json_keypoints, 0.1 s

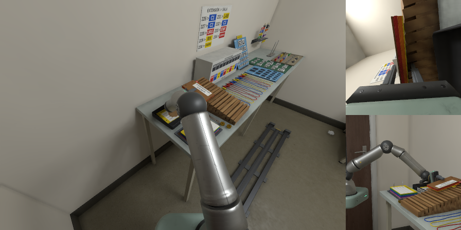R 789 5 109, 71 -71 0, 15 14 -98, 38. Base. Head 0 42. Camera 16 150 588, 74 0 -67, 0 -100 0
{"arm": {"points": [703.8, 89.7, 108.7, 784.5, 0.9, 137.3, 793.0, 9.1, 80.9]}, "base": [0.0, 0.0, 0.000], "head": [-0.001, 0.732]}

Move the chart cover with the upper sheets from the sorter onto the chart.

{"arm": {"points": [703.7, 89.6, 108.6, 787.3, 3.5, 118.8, 790.2, 6.4, 99.3]}, "base": [-0.1, 0.0, 0.000]}
